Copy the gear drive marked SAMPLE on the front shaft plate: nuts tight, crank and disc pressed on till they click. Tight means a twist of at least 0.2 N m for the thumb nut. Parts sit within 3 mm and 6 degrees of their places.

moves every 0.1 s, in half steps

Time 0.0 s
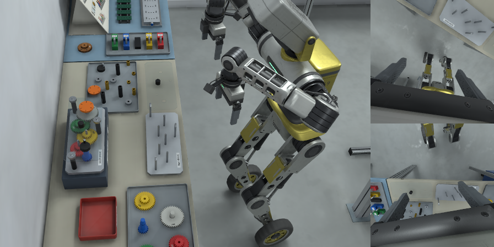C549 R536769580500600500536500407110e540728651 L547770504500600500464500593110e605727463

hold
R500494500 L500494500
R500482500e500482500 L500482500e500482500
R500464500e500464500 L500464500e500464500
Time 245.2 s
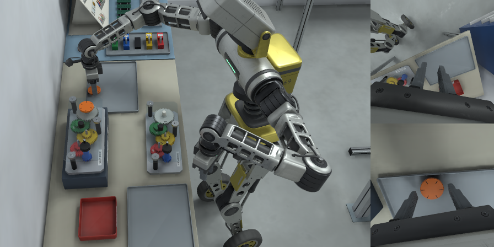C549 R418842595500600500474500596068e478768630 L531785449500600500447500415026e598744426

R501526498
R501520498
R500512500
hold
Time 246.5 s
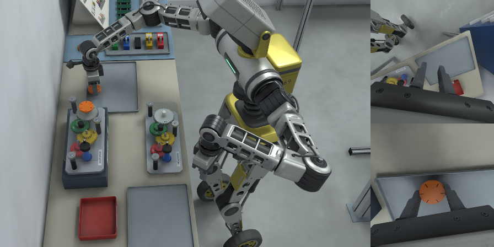C549 R419843594500600499474500596052e478769630 L531785449500600500447500415026e598744426

R543452477
R565452465
R580458456501498498500
R588464451
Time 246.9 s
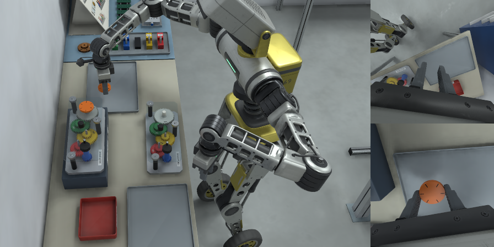C549 R434834586499600500473500596052e481763637 L531785449500600500447500415026e598744426

R591466449
R592468447
R591468449
R591468449501498498500
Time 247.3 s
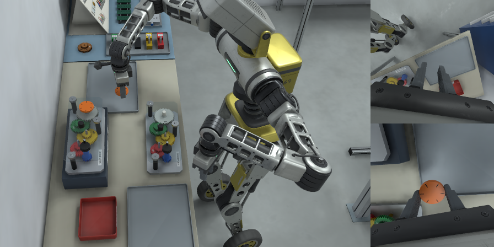C549 R453827575499600500473500596052e482760640 L531785449500600500447500415026e598744426

R591468446
R592470447e486484477
R592474447
R592480447498498499500
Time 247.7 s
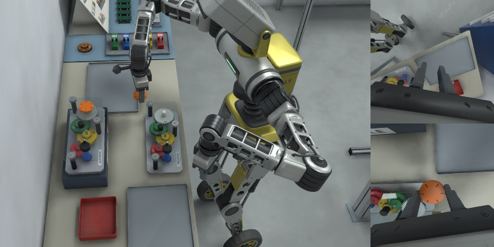C549 R473821564499600500472499596052e480757636 L531785449500600500447500415026e598744426

R593488445
R589496449
R580506456501498498500
R562512466
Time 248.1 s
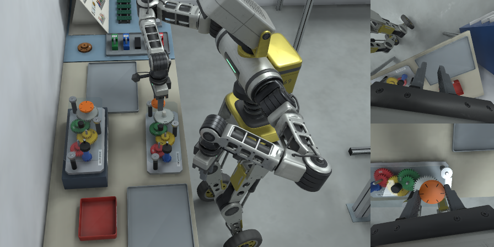C549 R491820553500600500470500596052e475758625 L531785449500600500447500415026e598744426

R541518476
R522516488
hold
hold
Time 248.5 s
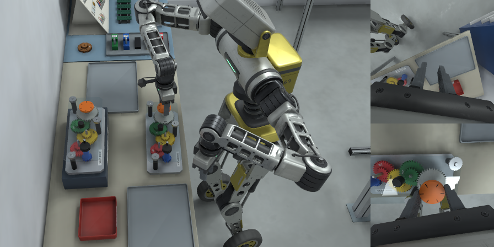C549 R495823551500600500470500596052e474760619 L531785449500600500447500415026e598744426

R500500500
hold
R500504500
R500508500
R500512500
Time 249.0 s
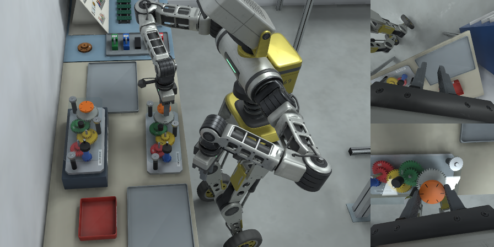C549 R495824551500600500470500596052e474760619 L531785449500600500447500415026e598744426

R500512500
R500512500
R500512500
R500510500
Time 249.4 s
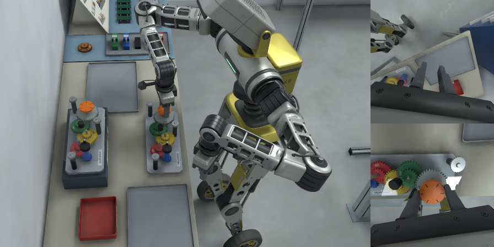C549 R495826551500600500470500596052e474762619 L531785449500600500447500415026e598744426

hold
hold
R500508500e499496497
R500512500
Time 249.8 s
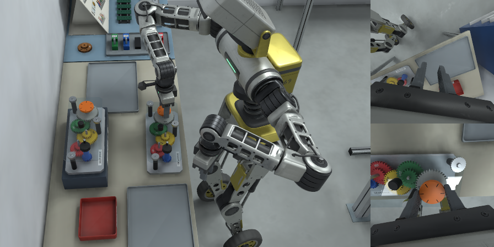C549 R495827551500600500470500596052e474761619 L531785449500600500447500415026e598744426

R500518500
R500524500
R500526500
R502528501
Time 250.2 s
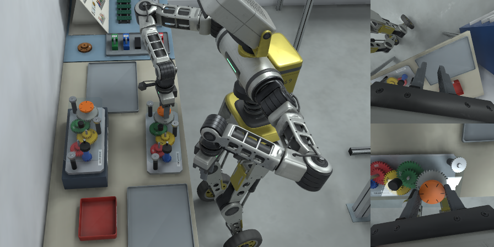C549 R495827551499600500470500596052e474761619 L531785450500600500447499415026e598744426

R502530501
hold
R501530503
R501528503
R502518501
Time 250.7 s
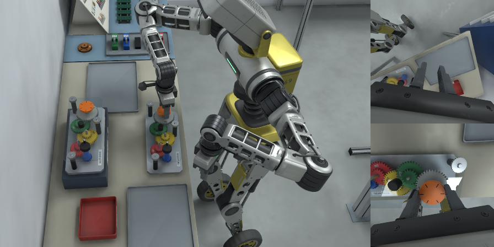C549 R495828551499600500470500596052e474761619 L531785449500600500447500415026e598744426

R502508501
R502506501
hold
hold
hold
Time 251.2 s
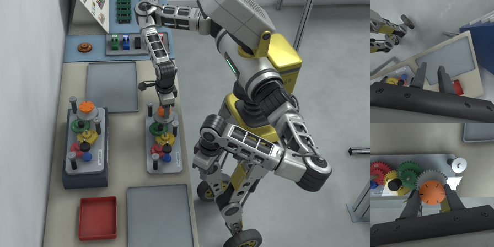C549 R495828551500600500470500596052e474762619 L531785449500600500447500415026e598744426

R502502501
R502500501
R502496501
R500494500
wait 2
R500494500500500500512
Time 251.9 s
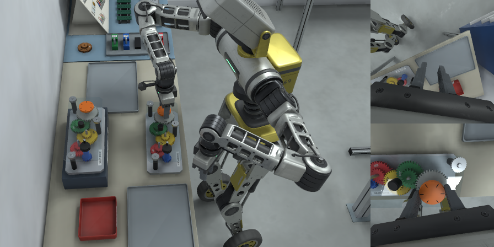C549 R495827551500600500470500596052e474761619 L531785449500600500447500415026e598744426

hold
hold
hold
R500494500
R500478500
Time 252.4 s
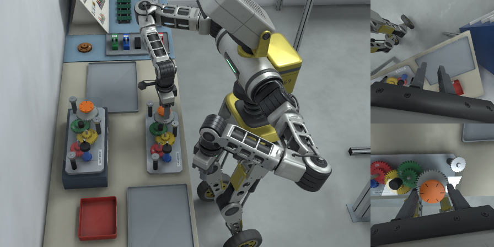C549 R495826551500600500470500596064e474761619 L531785449500600500447500415026e598744426

R501460503
R500448507500502500500
R498434515500506500500
R497420527500510500500
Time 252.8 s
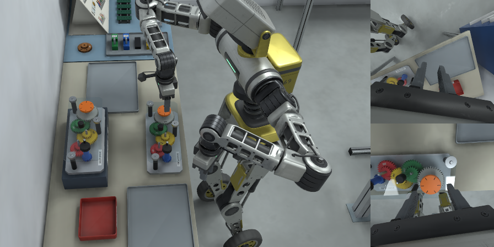C549 R495817552500600500471500596064e474755622 L531785449500600500447500415026e598744426

R496414545500516500500
R495418561501522498500
R494428570501526498500e537464573
R493440567500526500500
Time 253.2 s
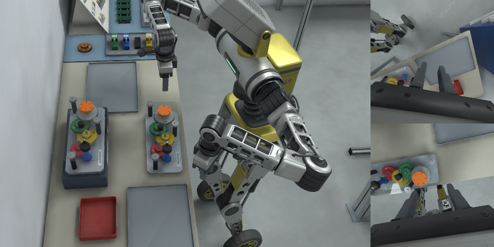C549 R494798564500600500487500599064e480747635 L531785449500600500447500415026e598744426

R496452554500520500500
R496468540503514499500
R497482524503508499500
hold
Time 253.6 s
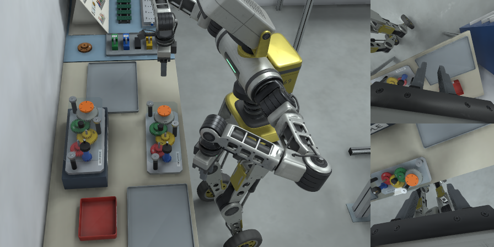C549 R493790573500600500498500600064e486745644 L531785449500600500447500415026e598744426

hold
hold
R500500500
hold
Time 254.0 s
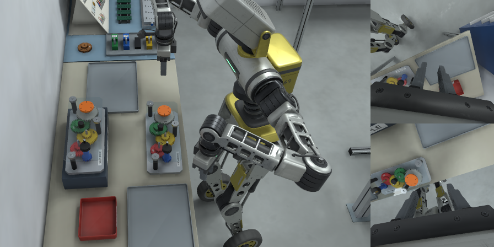C549 R493790573500600500498500600064e486745644 L531785449500600500447500415026e598744426

hold
hold
hold
hold
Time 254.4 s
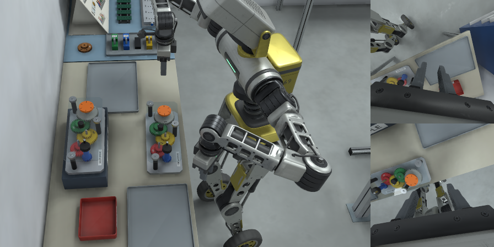C549 R493790573500600500498500600064e486745644 L531785449500600500447500415026e598744426

done
